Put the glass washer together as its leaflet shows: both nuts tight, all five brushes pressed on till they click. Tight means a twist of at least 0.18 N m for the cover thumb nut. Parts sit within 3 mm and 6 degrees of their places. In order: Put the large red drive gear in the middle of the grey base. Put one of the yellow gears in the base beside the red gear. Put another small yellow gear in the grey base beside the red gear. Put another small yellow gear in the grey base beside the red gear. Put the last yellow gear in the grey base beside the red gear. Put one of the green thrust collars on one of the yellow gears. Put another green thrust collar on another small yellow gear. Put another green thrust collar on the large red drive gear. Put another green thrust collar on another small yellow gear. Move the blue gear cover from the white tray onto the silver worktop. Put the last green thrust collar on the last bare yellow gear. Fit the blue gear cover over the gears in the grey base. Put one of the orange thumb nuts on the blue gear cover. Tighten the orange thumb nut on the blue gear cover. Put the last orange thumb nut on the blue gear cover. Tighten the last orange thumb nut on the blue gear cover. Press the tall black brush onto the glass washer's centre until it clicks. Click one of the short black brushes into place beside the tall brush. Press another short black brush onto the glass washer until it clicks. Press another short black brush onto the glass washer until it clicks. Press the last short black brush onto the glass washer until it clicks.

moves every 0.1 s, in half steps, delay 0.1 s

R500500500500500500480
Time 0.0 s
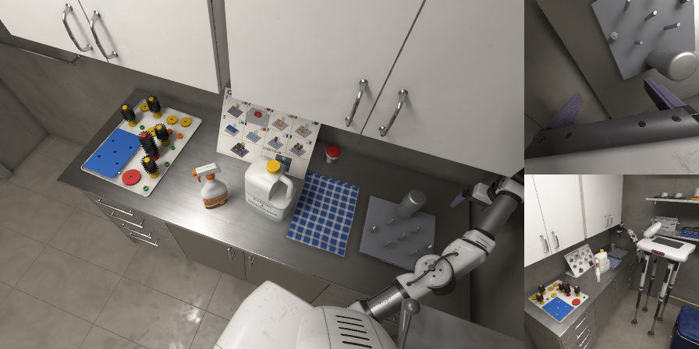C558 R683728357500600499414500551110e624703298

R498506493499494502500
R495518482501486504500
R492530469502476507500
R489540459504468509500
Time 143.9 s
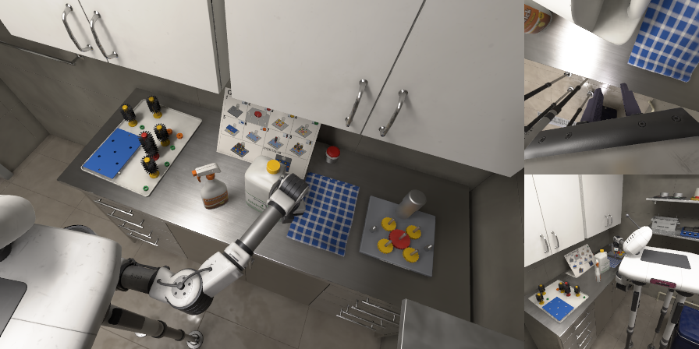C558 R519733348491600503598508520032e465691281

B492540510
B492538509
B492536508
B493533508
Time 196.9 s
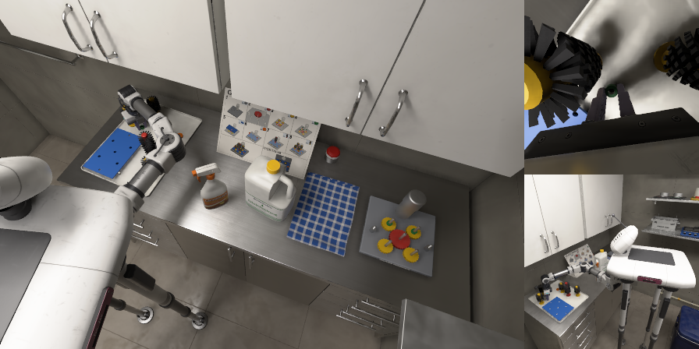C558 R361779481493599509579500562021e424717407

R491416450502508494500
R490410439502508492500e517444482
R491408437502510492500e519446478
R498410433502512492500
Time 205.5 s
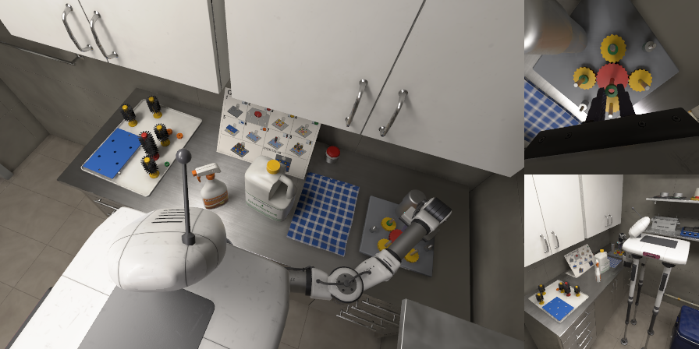C558 R641758349509599508566500425021e563711291

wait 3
R501508502
R503518503500498500500
R503526503
R502528501
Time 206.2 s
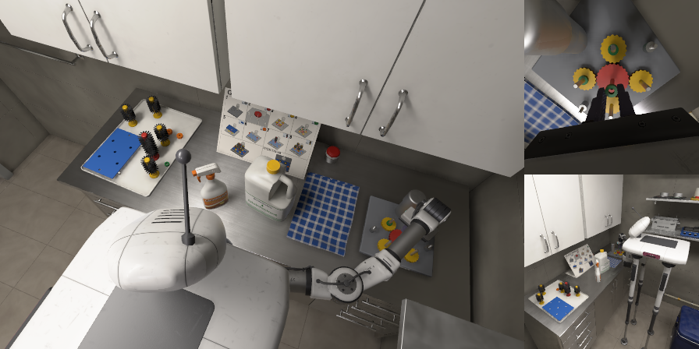C558 R641759350509599508566500425021e564712291

R500542500
R500556500
R500556500
R500542500
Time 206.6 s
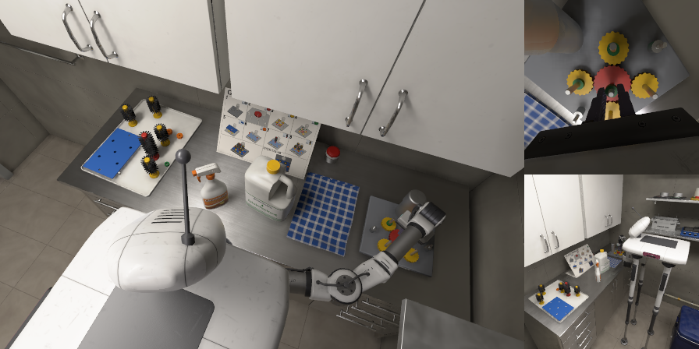C558 R641767350509599508567500425021e564716291

R501524498
hold
R500500500
hold
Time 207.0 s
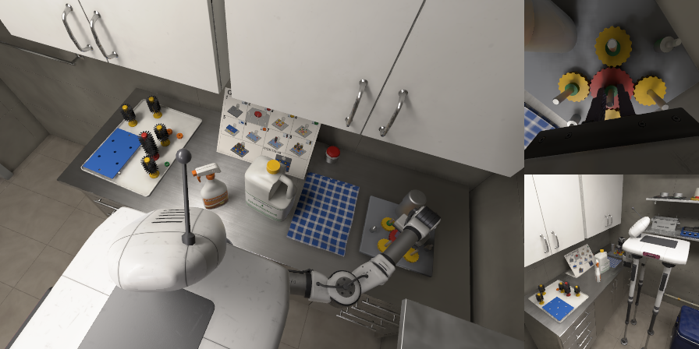C558 R641773350509599508566500425021e564719290

hold
R500500500500500500510
hold
hold
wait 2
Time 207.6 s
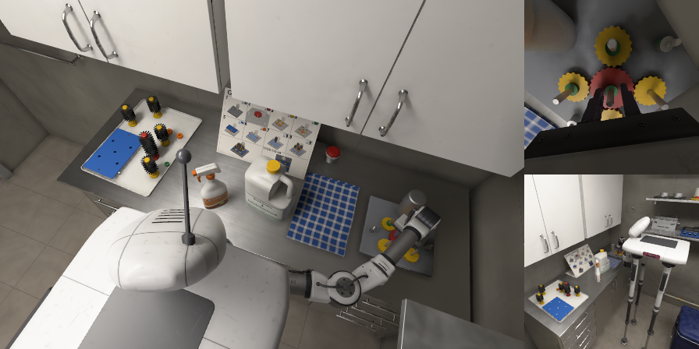C558 R641773350509599508566500425031e564719290

hold
hold
R500498500
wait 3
R499476498
R493452494501502502500
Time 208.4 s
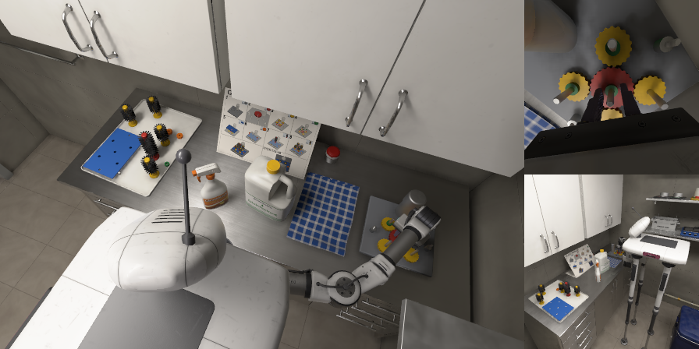C558 R641773350509599508567500425031e564719290

R477434477504510507500
R459434460506516514500
R449432444509520519500
R443432438511522522500
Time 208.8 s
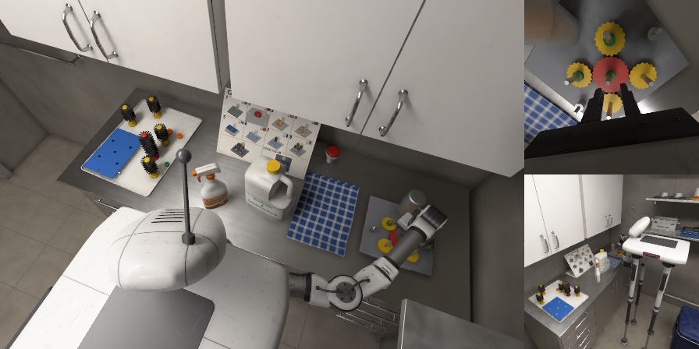C558 R637762346505599510562505422031e563714285

R439432437511524522500
R442434440509524521500
R453446452508518517500
R466464466505512512500e485498465
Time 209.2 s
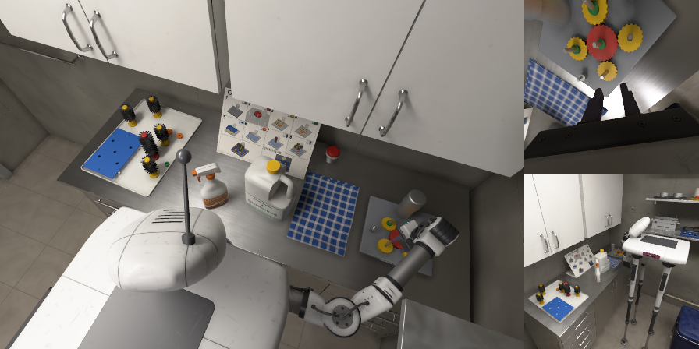C558 R625748333494598517547518413031e558710270

R482482483502506507500
R493494494
hold
hold
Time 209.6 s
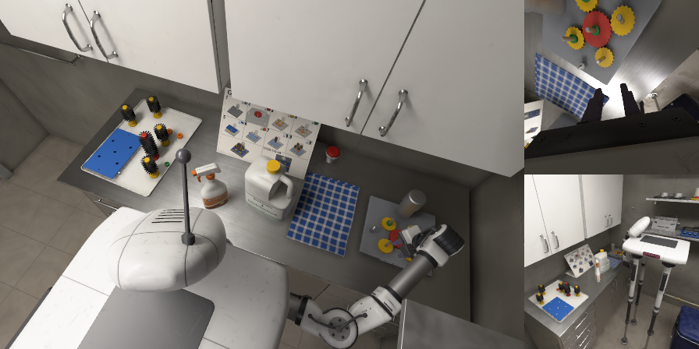C558 R621743329490598519541522411031e556709265

hold
B500502500
B499506501
B498511502
B496518503
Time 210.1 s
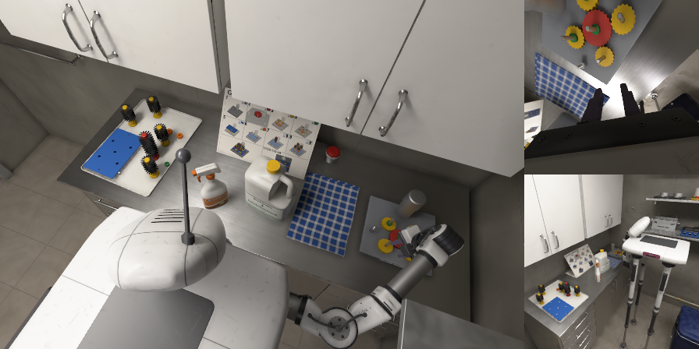C558 R620743329489598519541522411031e555709266

B495524504
B494529505
B494534506
B493538507
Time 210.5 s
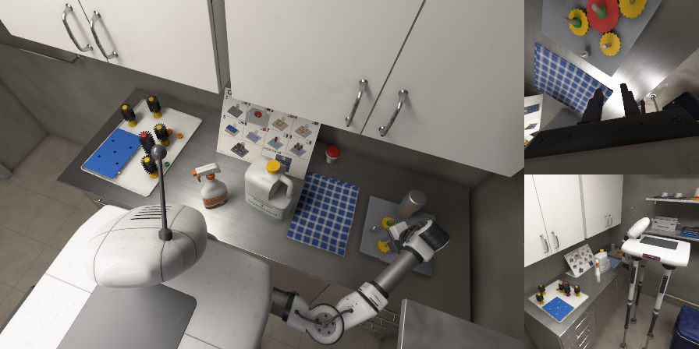C558 R610743332489598519542522412031e546709268

B492541507
B492543508
B491544508
B491545508
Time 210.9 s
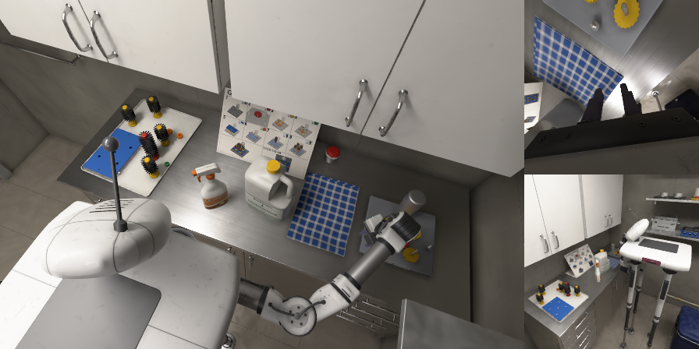C558 R592743337489598519544522413031e529709272

B491544508
B492542507
B493540507
B493537506
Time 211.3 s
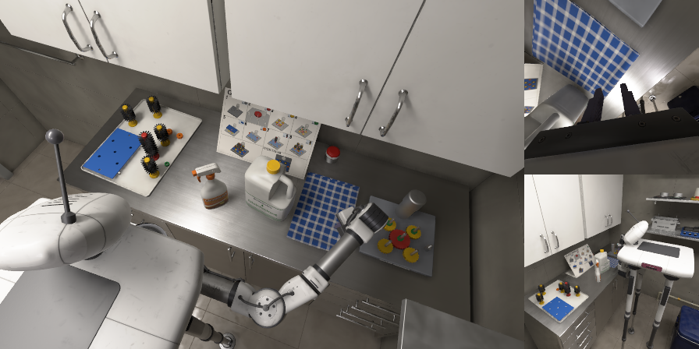C558 R572743343489598519546522414031e511709276

B494533506
B494528505
B496522504
B497516503
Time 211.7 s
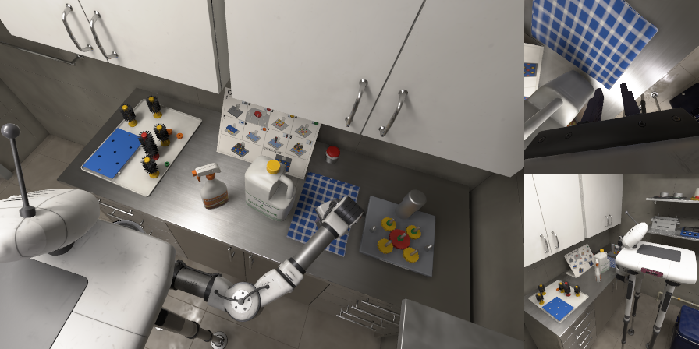C558 R556743347488598518547522415031e496709279

B498510502
hold
B497505501
B492510502
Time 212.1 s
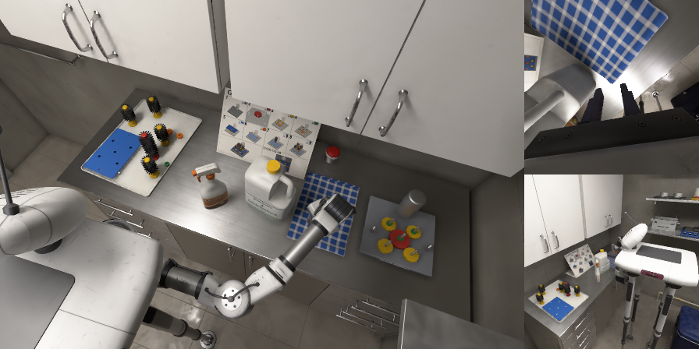C558 R551743348488598518548522415031e491709280

B486518503
B481525505
B477531506
B473535507
